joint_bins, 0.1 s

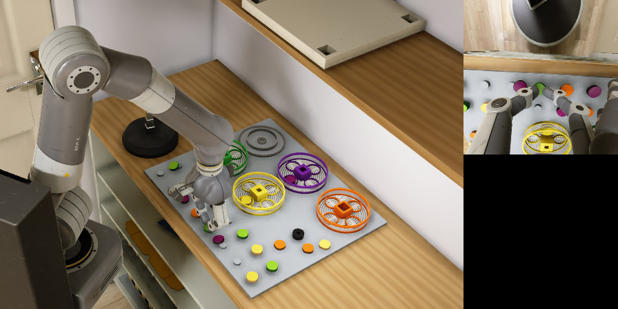R joints 79 7 41 136 -19 46 -104, 331 -224 45, 0 0 -100, 51 86 0, 6, tips 0 -15 176, 30 123 158, 0 14 178, -30 123 158. Torso joints 693. Base. Camera -702 -698 1283, 69 28 -67, 41 -91 4

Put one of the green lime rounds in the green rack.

129 124 128 127 131 132 123 0 128 128 128 128 126 129 128 128 128 128 128 128 128 128 128 128
